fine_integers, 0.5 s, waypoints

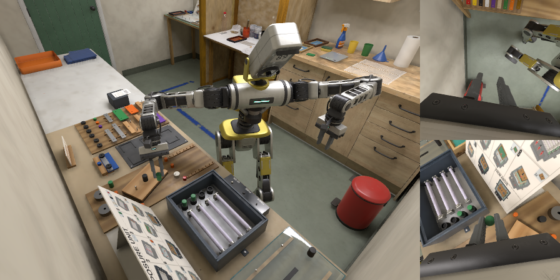R 356 -495 167, 57 8 -82, 15 -99 1, 19. L 323 231 203, 0 0 -100, -93 -37 0, 32. Base. Camera 1036 -410 888, -76 14 -64, 17 99 1
35555,-49503,16682,-29518,-2350,-9337,1947,32321,23124,20255,25954,-17644,60,3250,0,0,0

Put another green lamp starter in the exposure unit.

37143,-34024,12905,-27973,-6621,-8770,38,32295,23123,20236,25950,-17640,66,3250,-1,1,1
